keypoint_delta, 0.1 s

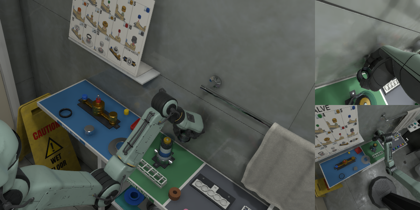R 220 850 853, 0 97 25, 99 -3 12, 41, tips 19 23 149, 31 82 149, 8 83 150, -13 50 69. Camera 988, 8 64 76, 99 -12 0

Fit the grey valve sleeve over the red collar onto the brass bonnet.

R469487519514498506484499504t501514498i499492499m500492498r500502499
